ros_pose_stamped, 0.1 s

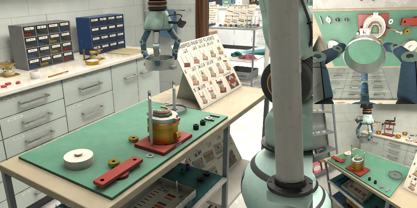R 410 -33 285, 1 -1 -100, 51 86 0, 89, tips 0 -54 147, 47 25 147, -45 25 146. Base. Camera -246 839 499, 58 -75 -32, -80 -60 -4
pose: {position: {x: 0.4096, y: -0.0331, z: 0.2851}, orientation: {x: 0.263, y: 0.965, z: -0.003, w: 0.008}}
gripper: {position: 0.0892}
thumb: {thumb_x: 0.0000, thumb_y: -0.0537, thumb_z: 0.1466}
index: {index_x: 0.0465, index_y: 0.0255, index_z: 0.1467}
middle: {middle_x: -0.0447, middle_y: 0.0246, middle_z: 0.1463}
base: {forward: 0.0000, left: 0.0000, turn_left: 0.000}

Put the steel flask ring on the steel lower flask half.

pose: {position: {x: 0.3800, y: -0.0019, z: 0.2569}, orientation: {x: 0.259, y: 0.966, z: -0.001, w: 0.002}}
gripper: {position: 0.0743}
thumb: {thumb_x: 0.0000, thumb_y: -0.0374, thumb_z: 0.1449}
index: {index_x: 0.0194, index_y: 0.0124, index_z: 0.1423}
middle: {middle_x: -0.0186, middle_y: 0.0119, middle_z: 0.1412}
